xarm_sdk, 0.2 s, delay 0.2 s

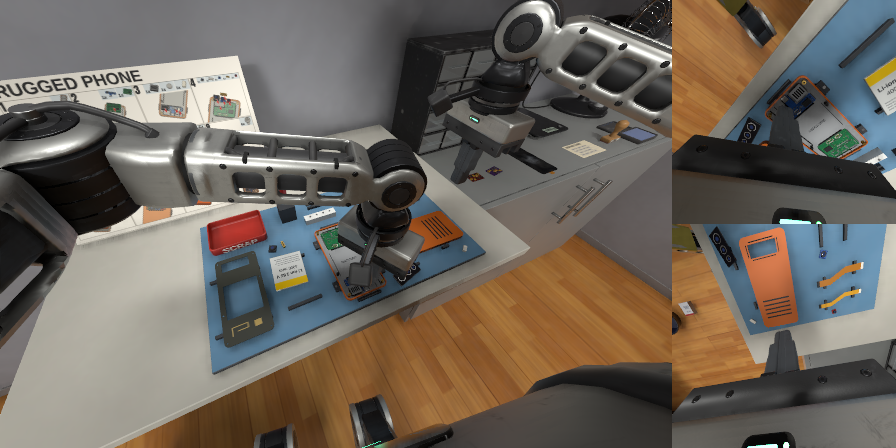R 407 -328 140, 0 0 -100, 99 15 0, 0. L 311 -135 36, 0 0 -100, 78 63 0, 0. Base. Head -15 47. Camera 117 -20 404, 65 -17 -74, -26 -97 0
right.set_servo_cartesian([407.1, -328.2, 140.4, -179.9, 0.0, 98.8])
right.set_gripper_position(0)
left.set_servo_cartesian([311.3, -134.8, 36.3, -180.0, 0.3, 128.8])
left.set_gripper_position(0)
base.move(0.0, 0.0, 0.0)
head.move(-14.9, 47.5)

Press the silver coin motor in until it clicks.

right.set_servo_cartesian([407.0, -328.3, 140.3, -179.9, 0.0, 98.8])
right.set_gripper_position(1)
left.set_servo_cartesian([312.1, -135.6, 23.3, -180.0, 0.3, 128.8])
base.move(0.2, 0.1, 0.0)
head.move(-15.0, 47.4)
